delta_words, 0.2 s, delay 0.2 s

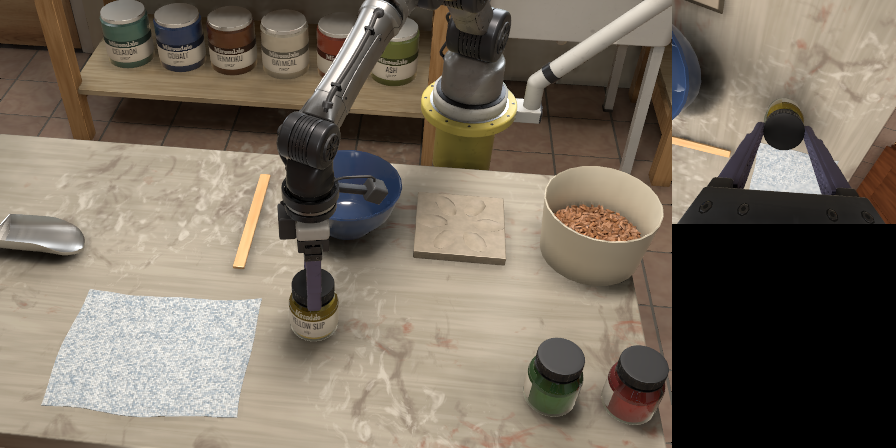R -34 796 726, -1 100 -1, 9 -1 -100, 56. Camera 881, 0 69 73, 100 0 0

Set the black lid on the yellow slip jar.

R right 5 down 27 away 6 tipaway 2 cw 40 tipright 1 close 13
